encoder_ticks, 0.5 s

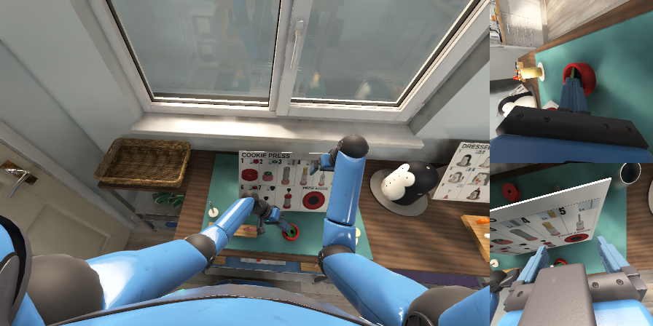R joints 8 16 108 2 -110 -7, 554 -277 276, 26 0 -97, 0 -100 0, 94. L joints -29 19 47 58 -69 -15, 396 -159 55, -27 -76 -60, 21 56 -80, 1. Torso joints 816. Base. Camera 103 5 932, 58 4 -81, 7 -100 0
2142,2235,3278,2072,801,1964,94,1722,2263,2588,2708,1259,1876,1,816,0,0,2048

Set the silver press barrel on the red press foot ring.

2142,2235,3277,2072,801,1964,94,1726,2260,2598,2706,1253,1881,12,816,0,0,2048
